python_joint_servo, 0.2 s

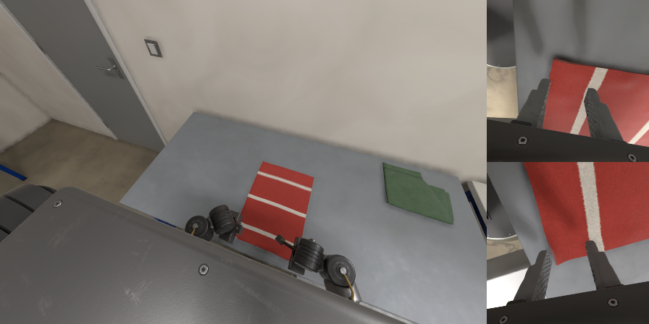R joints -10 9 -24 109 -57 -89 -6, 283 -131 840, 13 0 -99, 99 -4 13, 43. L joints -19 -2 -9 111 -37 -82 132, 291 116 842, 13 -18 -98, 99 -4 14, 43. Torso joints 940. Base. Head 20 54. Camera 117 24 1626, 55 20 -81, 34 -94 0
right.servo_j([-0.176, 0.153, -0.412, 1.906, -0.994, -1.556, -0.098])
right.gripper.move(0.043)
left.servo_j([-0.325, -0.040, -0.151, 1.934, -0.647, -1.440, 2.295])
left.gripper.move(0.043)
torso.move(0.940)
base.move(0.000, 0.000, 0.000)
head.move(0.350, 0.948)

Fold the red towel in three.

right.servo_j([-0.202, -0.003, -0.219, 1.844, -1.016, -1.639, -0.302])
left.servo_j([-0.283, -0.164, -0.018, 1.866, -0.697, -1.545, 2.196])
head.move(0.347, 0.948)
